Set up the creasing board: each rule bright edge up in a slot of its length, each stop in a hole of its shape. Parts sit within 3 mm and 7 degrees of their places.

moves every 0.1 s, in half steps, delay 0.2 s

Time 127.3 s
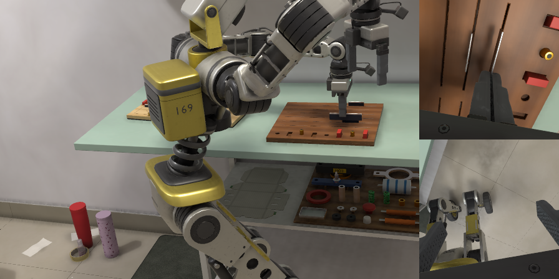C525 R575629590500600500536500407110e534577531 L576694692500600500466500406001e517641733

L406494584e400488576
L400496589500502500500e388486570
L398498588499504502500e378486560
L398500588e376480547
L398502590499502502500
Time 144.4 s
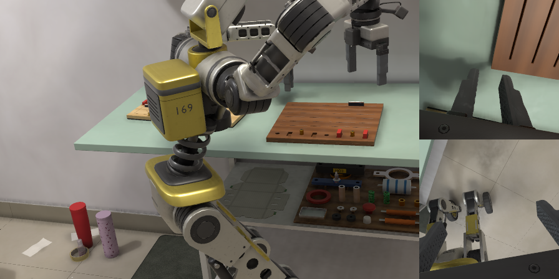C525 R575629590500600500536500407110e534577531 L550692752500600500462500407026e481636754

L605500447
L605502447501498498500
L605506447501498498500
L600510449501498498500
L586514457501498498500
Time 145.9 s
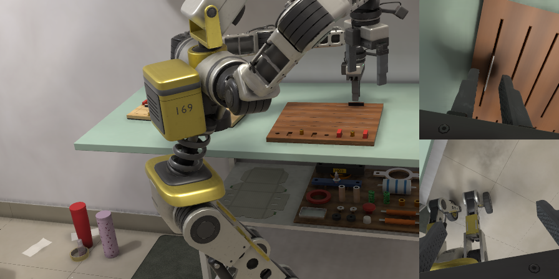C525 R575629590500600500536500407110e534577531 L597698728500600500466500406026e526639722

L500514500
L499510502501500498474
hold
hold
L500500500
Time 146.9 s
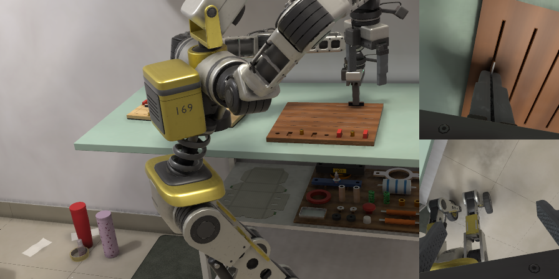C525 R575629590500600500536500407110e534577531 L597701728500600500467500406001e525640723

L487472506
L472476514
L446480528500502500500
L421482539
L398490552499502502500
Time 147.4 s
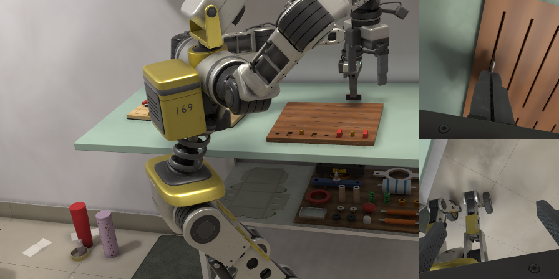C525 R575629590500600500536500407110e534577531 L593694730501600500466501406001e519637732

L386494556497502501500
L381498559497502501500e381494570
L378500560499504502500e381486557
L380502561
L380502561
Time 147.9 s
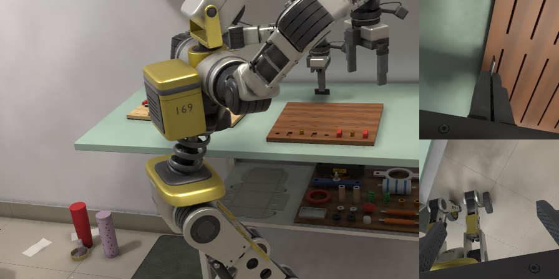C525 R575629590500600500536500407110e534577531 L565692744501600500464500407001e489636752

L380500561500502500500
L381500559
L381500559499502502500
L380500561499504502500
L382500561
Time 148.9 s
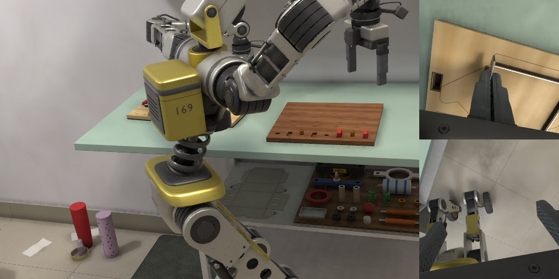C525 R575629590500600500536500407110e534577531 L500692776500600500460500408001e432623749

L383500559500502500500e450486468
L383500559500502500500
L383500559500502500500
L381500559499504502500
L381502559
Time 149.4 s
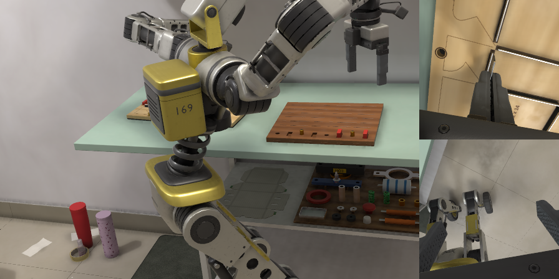C525 R575629590500600500536500407110e534577531 L468692793501600500459500409001e419618741

L383506558502502501500
L398508552502502501500
L418510542
L445510530
L468510519502502501500
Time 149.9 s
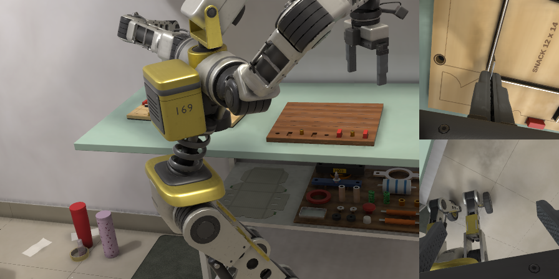C525 R575629590500600500536500407110e534577531 L438693807500600500457500410001e419620741

L485512508
L495514503
hold
L502502501
hold
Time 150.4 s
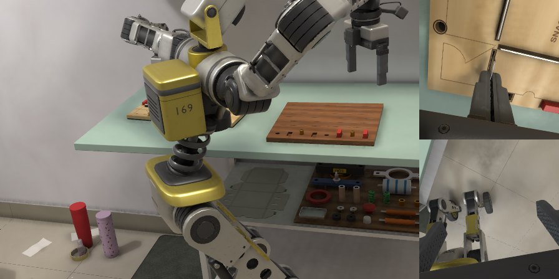C525 R575629590500600500536500407110e534577531 L431697811500600500456500410001e420621742

hold
L501506498
L501514498
L501518498
L500518500
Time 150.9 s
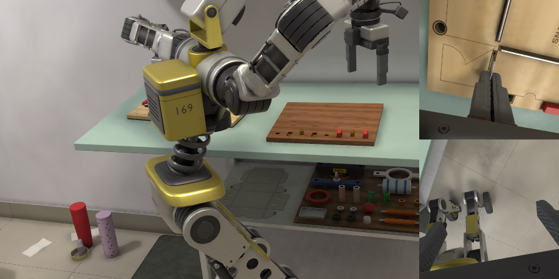C525 R575629590500600500536500407110e534577531 L432697810500600501456501410001e420621742

L500518500
L498518499
L500516500
L502510501
hold
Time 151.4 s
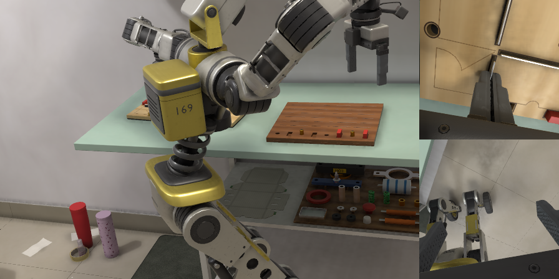C525 R575629590500600500536500407110e534577531 L431702810500600500456500410001e421623743

hold
L500502500498500499525
hold
L500500500
hold
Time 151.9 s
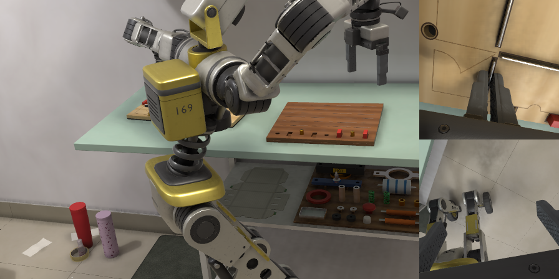C525 R575629590500600500536500407110e533577531 L432703810500600500456500410026e422623744

hold
L500492500
L501482498
L508470490500504500500
L520462479500510500500
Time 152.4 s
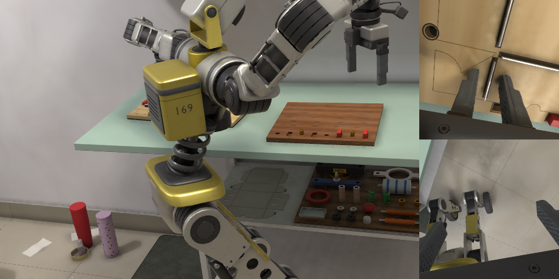C525 R575629590500600500536500407110e534577531 L432701810500600500456500410026e421622743

L538464462500516500500
L559470444500522500500e466482469
L575478428500524500500
L585486419500524500500
L588494414500524500500
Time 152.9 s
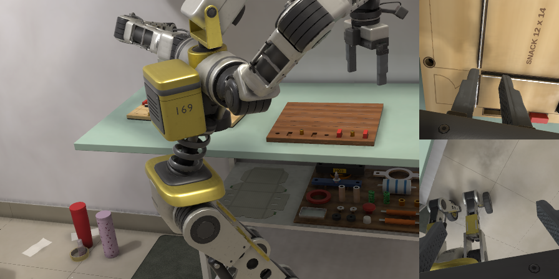C525 R575629590500600500536500407110e534577531 L444693798500600500443500418026e414617736

L588498414498526499500
L588500414498526499500
L588500414498524499500e504502506
L588500414498524499500e512508515
L588500414498526499500e520508522
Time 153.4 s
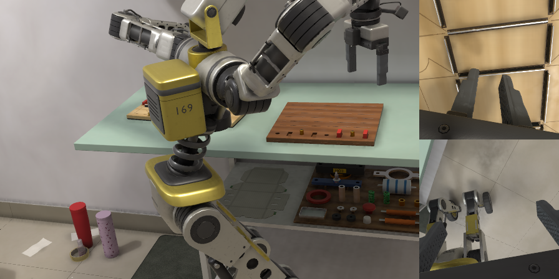C525 R575629590500600500536500407110e534577531 L468692775500600500425500433026e413615734

L588502414498526499500e530512529
L586502413498524499500e540520537
L586500413500524500500e549524542
L588500414500526500500
L588502414498526499500
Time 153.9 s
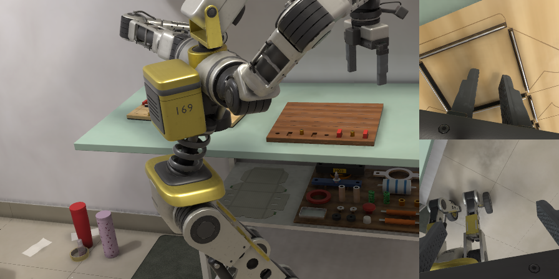C525 R575629590500600500536500407110e534577531 L491692752500600500412500453026e422619743

L588500416498524499500
L586500415500524500500
L586500415500524500500
L588500416500524500500
L588500414498524499500
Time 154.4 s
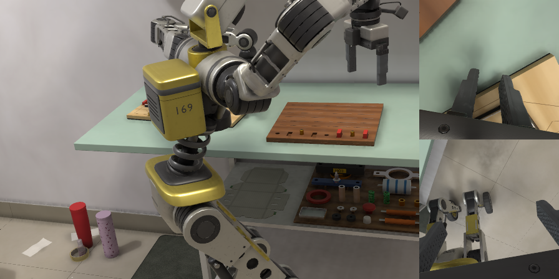C525 R575629590500600500536500407110e534577531 L515692729499600500403500474026e448630755

L588500414499526497500e632534496
L588500414501526498500e634524484
L588500414500526500500
L588500414500526500500
L586500413498524499500
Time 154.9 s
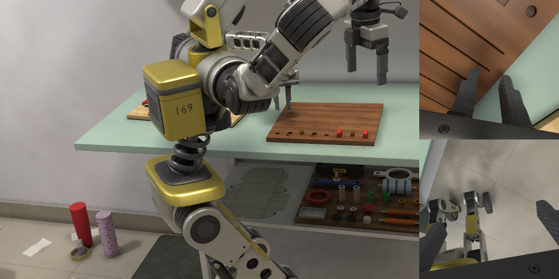C525 R575629590500600500536500407110e534577531 L539692706500600500400500498026e484639753

L586500413498524499500
L586504413501526498500
L585510417501526498500
L576514426499524497500
L560518440498522499500
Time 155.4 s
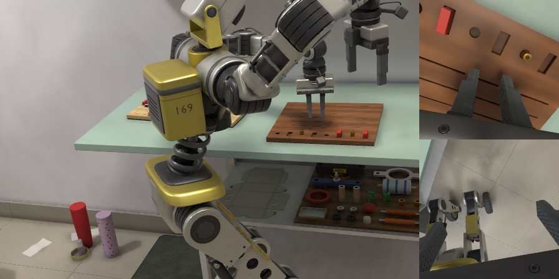C525 R575629590500600500536500407110e534577531 L562693683499600500402499521026e513643736

L541518459500518500500
L525516477501510498500
L512510489499504497500
hold
hold
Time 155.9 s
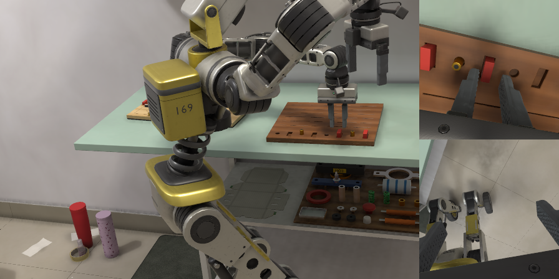C525 R575629590500600500536500407110e534577531 L572697673500600500406500534026e522644725

hold
L499508502500498500500
L501518503500496500500
L501522503
L500522500e500502500
L500516500
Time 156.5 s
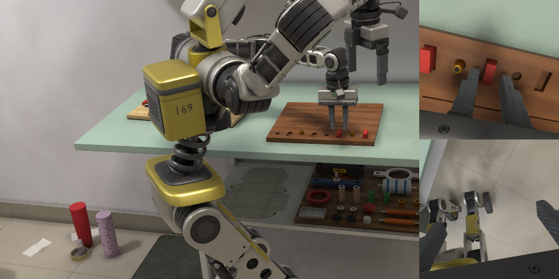C525 R575629590500600500536500407110e534577531 L573699674500600500405500532026e522646725

L500508500500500500474
L500504500
hold
hold
L500500500
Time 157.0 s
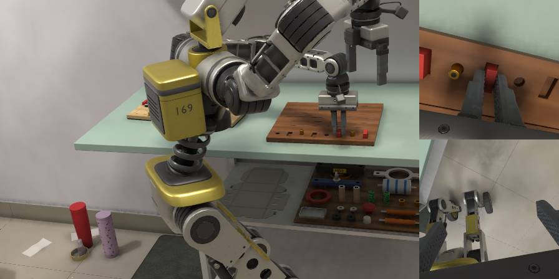C525 R575629590500600500536500407110e533577531 L573702673500600500405500532011e522646725

L500492500
L500482500
L500474500
L499472502
L494472513500494500500
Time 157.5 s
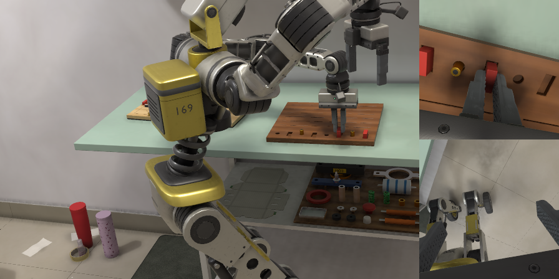C525 R575629590500600500536500407110e533577531 L573699673500600500405500532011e522645725

L485474526500488500500
L469478553500478500500
L457484578500468500500
L446490598499464502500
L437494610499464502500
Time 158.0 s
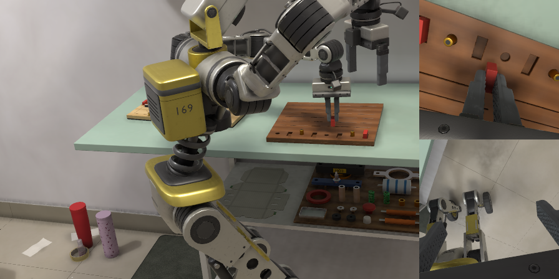C525 R575629590500600500536500407110e534577531 L567693684501600500401501517011e515642735

L434498615500464500500
L434500615502464501500e393482561
L434500613501464503500
L435500615499464502500
L435500615500464500500
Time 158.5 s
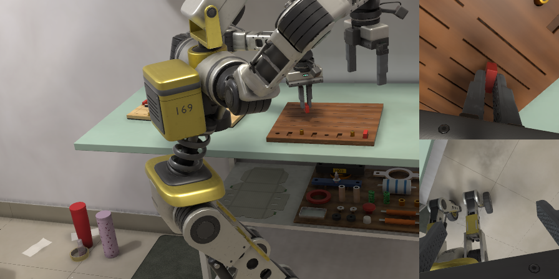C525 R575629590500600500536500407110e534577531 L549692714500600500401500483011e487639752

L435500615500464500500
L435500615502464501500
L435500615502464501500
L434500615500464500500
L435500615500464500500
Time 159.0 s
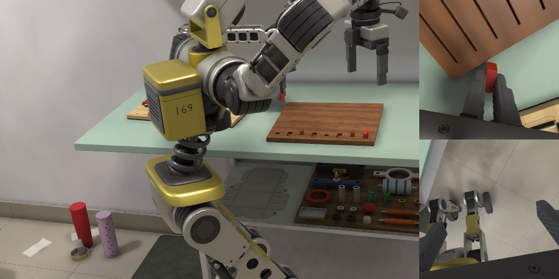C525 R575629590500600500536500407110e534577531 L531692746500600500413500451011e460634756

L436500613500464500500
L436500613502464501500
L435502615502464501500
L436506613500464500500
L444508597500466500500
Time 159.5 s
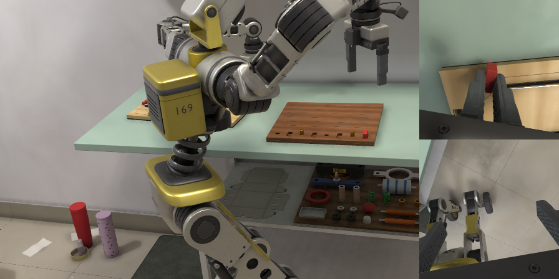C525 R575629590500600500536500407110e534577531 L514692777500600500434500425011e445629754

L454510579502468501500
L471510554502476501500
L483510532502484501500
L493512515
L496514505
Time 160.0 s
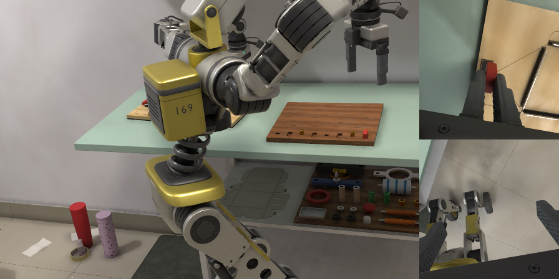C525 R575629590500600500536500407110e534577531 L503695795500600500455500411011e445629754

L500510500
hold
hold
hold
L498506499
L498512499
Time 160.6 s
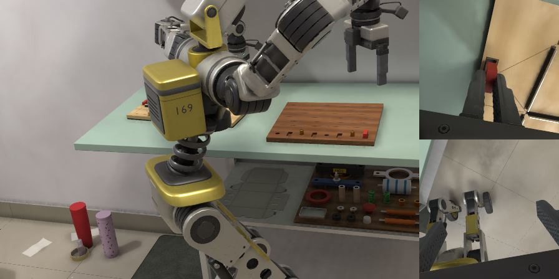C525 R575629590500600500536500407110e534577531 L503697796500600500456501410011e445629754

L498518499
L500518500
L500518500
L500516500
L501516498
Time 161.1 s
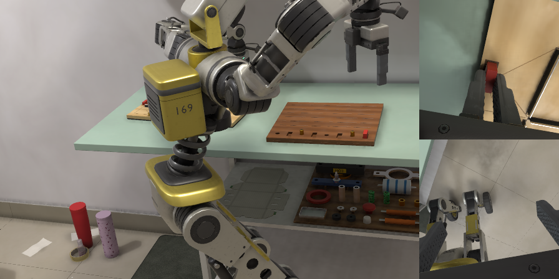C525 R575629590500600500536500407110e534577531 L502701796500600501456501410011e445630754

L500510500
hold
L500502500
hold
hold
L500500500498500499515
